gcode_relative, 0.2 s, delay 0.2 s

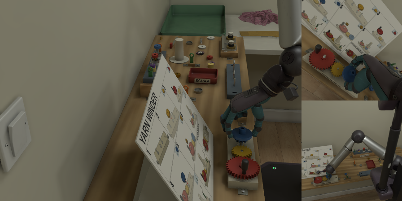R 318 516 69, 1 -2 -100, 100 9 1, 50, tips 16 14 124, 24 80 125, 6 79 125, -10 42 57, -22 42 52. Base. Camera 407 1445 673, 15 -86 -48, -99 -15 -3

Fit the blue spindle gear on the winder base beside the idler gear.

G91 G1 X-0.3 Y-0.1 Z-4.2 A0.0 B0.0 C0.0 S35.2
